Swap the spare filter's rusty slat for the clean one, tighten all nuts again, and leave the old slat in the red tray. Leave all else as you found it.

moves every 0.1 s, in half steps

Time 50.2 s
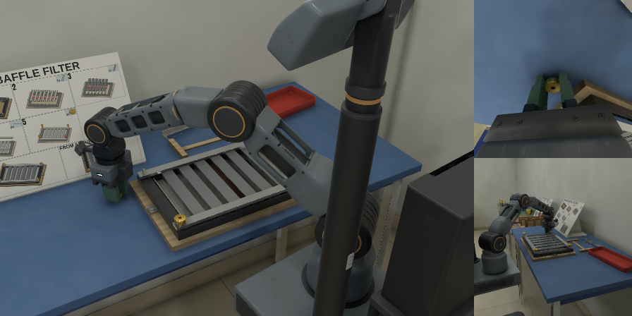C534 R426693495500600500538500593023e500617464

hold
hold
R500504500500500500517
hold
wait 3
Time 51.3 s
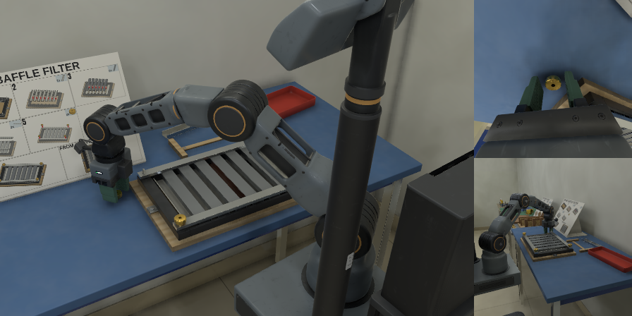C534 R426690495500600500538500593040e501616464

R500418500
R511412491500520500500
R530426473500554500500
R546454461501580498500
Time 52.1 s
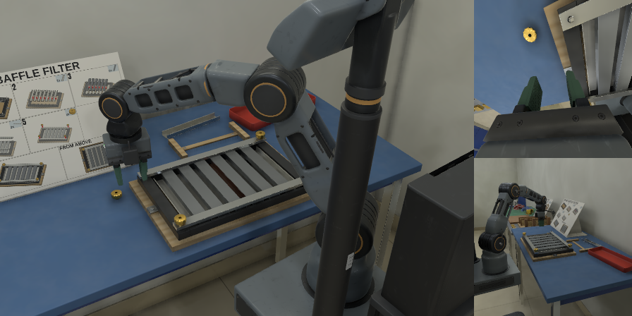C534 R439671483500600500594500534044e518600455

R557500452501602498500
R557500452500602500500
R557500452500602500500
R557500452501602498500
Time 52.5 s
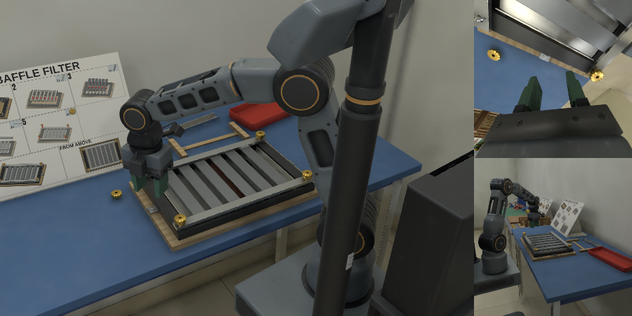C534 R453671471500600500587500450044e531594449

R557498452501600498500
R555498453500596500500
R550500456500590500500
R541506466501574498500
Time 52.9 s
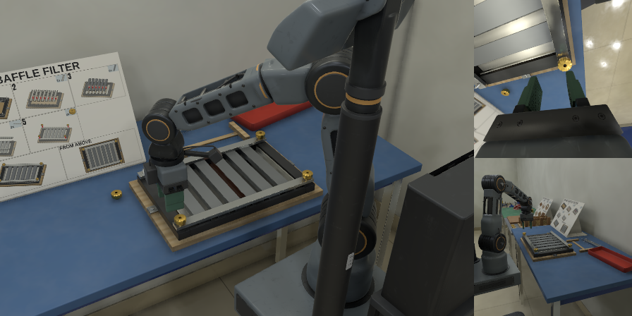C534 R465671461500600500532500405044e543590444

R527518479501550498500
R513522489500526500500
R505516495500510500500
hold
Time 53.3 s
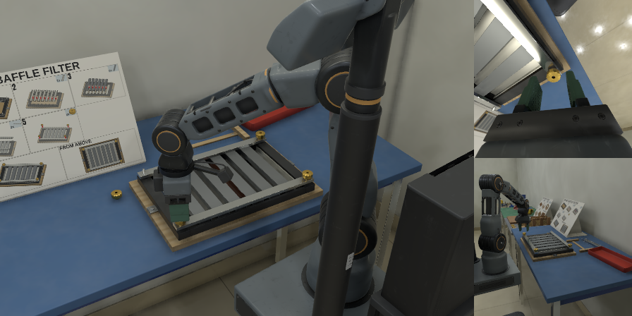C534 R469674458500600500508500400044e545590443

R500502500
hold
hold
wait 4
R500514500500500500492
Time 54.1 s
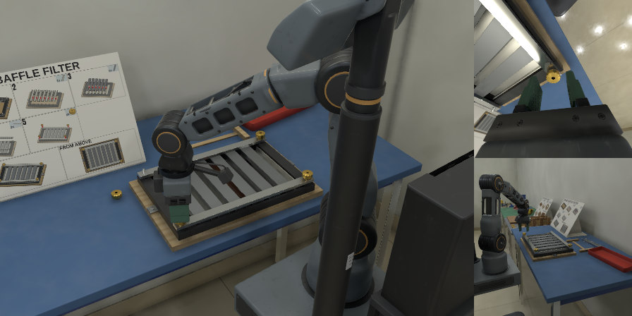C534 R469675458500600500508500400044e545590443

R500528500
R500532500
R500524500
R500514500
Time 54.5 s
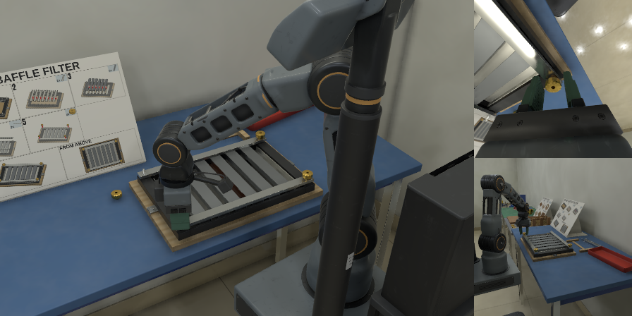C534 R469681458500600500508500400036e542590444

R500504500500500500464
hold
hold
hold
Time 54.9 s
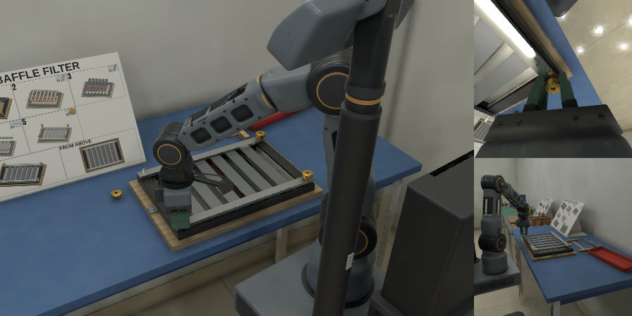C534 R469681458500600500508500400023e542590444

R500500500500492500500
R500500500500452500500
R500500500498410499500
R500500500498392499500
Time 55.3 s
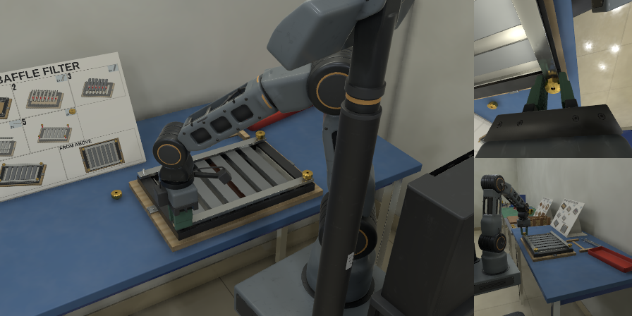C534 R469681458500600501551500414023e542590444

R500500500498388499500
R500500500498386499500
R500500500496386499500
R501500498496388499500
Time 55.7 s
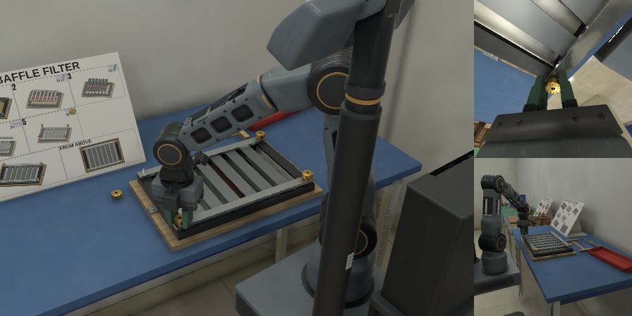C534 R469681458500600501598500482023e542590444

R501500498498388499500
R501500498498388499500
R502500499498386499500
R502500499499386498500
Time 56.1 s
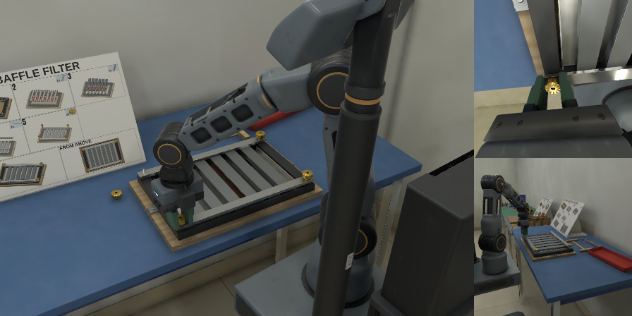C534 R469681458499600501584500554023e542590444

R502500499499388498500
R502500499499388498500
R502500499499386498500
R502500501499386498500
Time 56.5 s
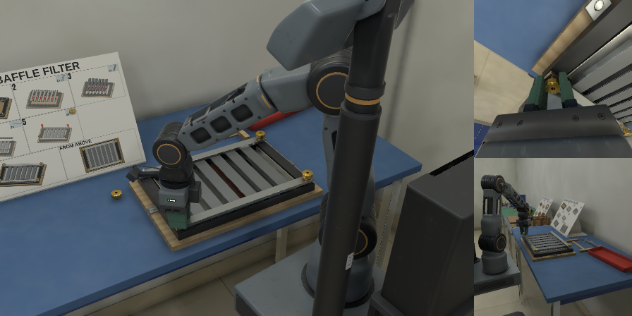C534 R468681457500600500504500600023e542590444

R502500501498388499500
R504500501498388499500
R504500501498386499500
R502500501498386499500
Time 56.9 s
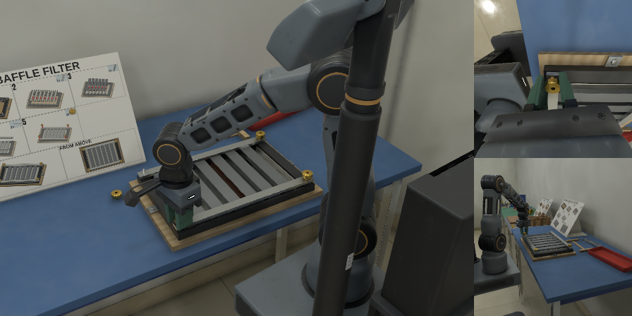C534 R468681457500600500427499568023e542590444

R502500501498386499500
R501500502498388499500
R501500502498396499500
R501500502499434498500
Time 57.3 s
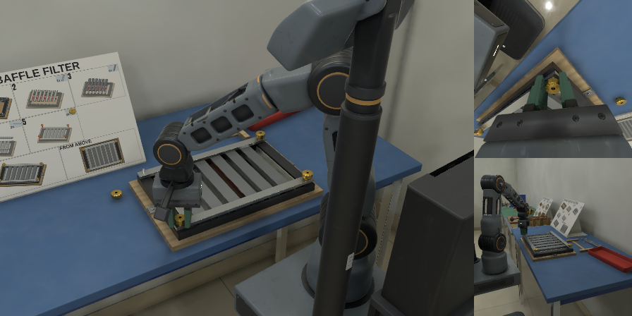C534 R469681457500600500400500497023e542590444

hold
R501500502500496500500
hold
hold
R501500502500502500510
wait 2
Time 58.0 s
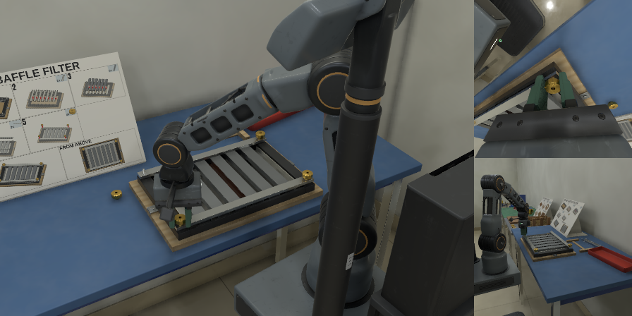C534 R469681457500600500400500492023e542590444

hold
hold
hold
R500498500500508500500
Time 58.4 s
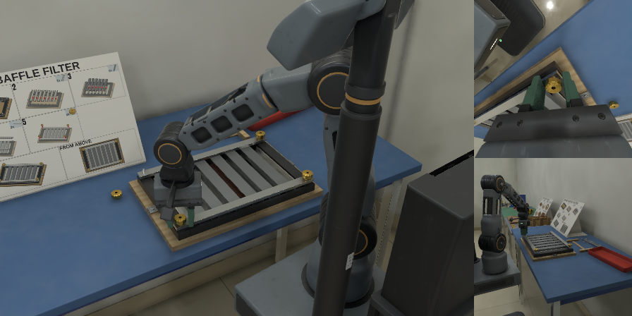C534 R469681458500600500400500492033e542590444

R500498500501550498500
R500500500501594498500
R500502500502614501500
R500500500502618501500
